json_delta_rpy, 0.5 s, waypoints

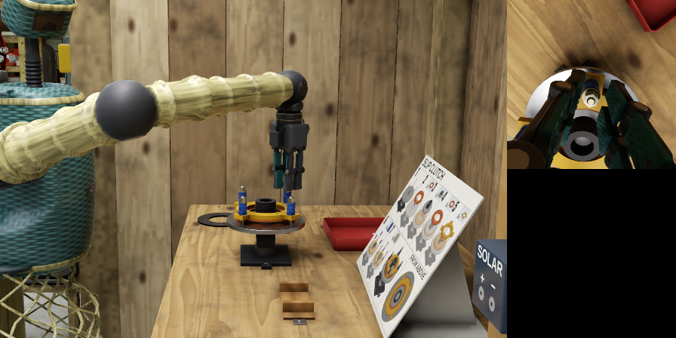R 754 -109 176, 0 0 -100, 71 -70 0, 25. Base. Camera 881 -1688 512, -13 97 -19, 99 14 1

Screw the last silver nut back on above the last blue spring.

{"arm": {"position": {"x": -0.5, "y": 0.3, "z": -0.1}, "rotation": {"roll": -0.2, "pitch": 0.2, "yaw": 60.5}}, "base": {"forward": 0.0, "left": 0.1, "turn_left": 0.0}}
